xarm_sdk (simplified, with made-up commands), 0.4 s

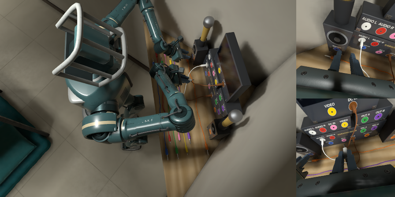R 447 40 1001, 75 0 -66, 1 -100 1, 10. L 490 230 936, 77 7 -64, 9 -100 0, 24. Base. Camera 247 -410 1981, -1 35 -94, 99 -10 -5
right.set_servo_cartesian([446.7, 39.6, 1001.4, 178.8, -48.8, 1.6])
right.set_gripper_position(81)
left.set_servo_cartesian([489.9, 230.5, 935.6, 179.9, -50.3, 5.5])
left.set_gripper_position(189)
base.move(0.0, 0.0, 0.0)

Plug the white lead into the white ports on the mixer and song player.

right.set_servo_cartesian([453.2, 139.0, 1000.2, 179.3, -48.8, 1.3])
right.set_gripper_position(0)
left.set_servo_cartesian([456.8, 325.8, 925.4, 179.7, -50.7, 11.3])
base.move(0.1, 0.0, 0.0)
